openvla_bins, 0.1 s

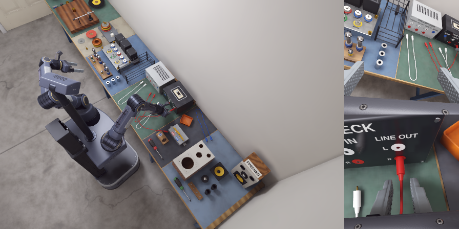R -30 -27 1947, 49 6 87, 54 76 -36, 25. L -685 -344 1696, 69 -3 73, 63 52 -58, 110. Base. Camera 1779, 4 -45 -89

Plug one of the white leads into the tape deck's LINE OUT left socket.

114 123 125 133 132 124 68 128 128 128 128 128 128 255 128 128 128
